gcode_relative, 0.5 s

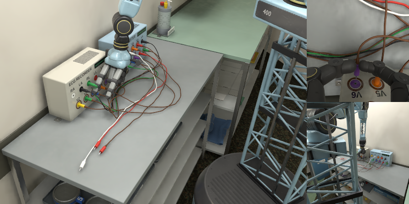R 592 -412 48, 13 1 -99, 79 60 11, 3, tips 0 -15 157, 30 126 155, 0 11 160, -30 128 154. Base. Camera 1052 678 790, -42 -70 -57, -87 49 4

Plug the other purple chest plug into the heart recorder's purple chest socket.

G91 G1 X12.8 Y-17.8 Z1.7 A-2.8 B-1.8 C2.5 S0.0
